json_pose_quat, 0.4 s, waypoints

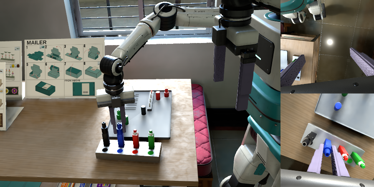R 574 -120 891, 0 0 -100, -100 1 0, 21. L 310 207 1200, 0 0 -100, 0 100 0, 128. Base. Camera 599 831 1591, -10 -86 -51, -99 16 -7
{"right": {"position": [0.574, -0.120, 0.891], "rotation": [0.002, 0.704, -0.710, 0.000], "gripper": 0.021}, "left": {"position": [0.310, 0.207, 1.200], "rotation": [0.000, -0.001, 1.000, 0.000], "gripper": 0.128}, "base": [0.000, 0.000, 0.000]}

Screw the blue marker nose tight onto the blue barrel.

{"right": {"position": [0.574, -0.120, 0.892], "rotation": [0.002, 0.556, -0.831, 0.000], "gripper": 0.015}, "base": [-0.001, 0.000, 0.000]}
